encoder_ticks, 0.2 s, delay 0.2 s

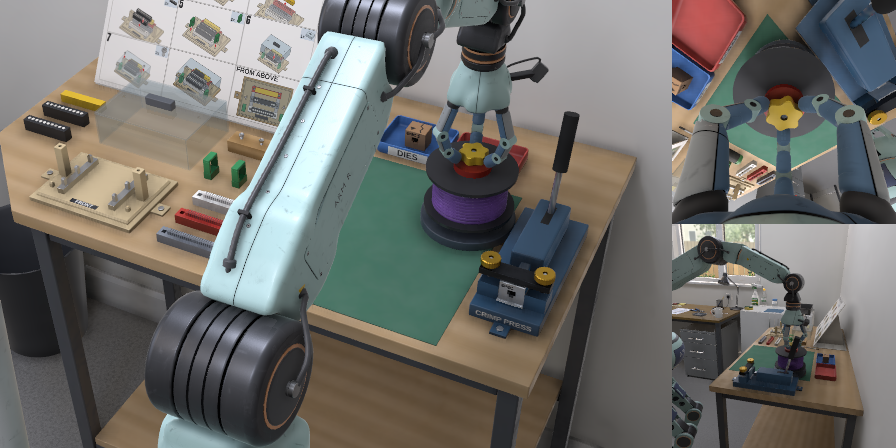R joints 24 48 59 3 66 163, 585 -258 132, 1 0 -100, -99 14 -1, 39, tips 0 -27 146, 24 14 146, -24 13 146. Torso joints 283. Base. Camera -693 -142 1024, 78 5 -63, 6 -100 0
2316,2598,2717,2087,2796,3906,39,0,-27,146,24,14,146,-24,13,146,283,0,0,2048

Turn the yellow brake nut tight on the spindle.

2317,2600,2714,2089,2800,3454,47,0,-31,146,28,16,146,-28,15,146,283,0,0,2048
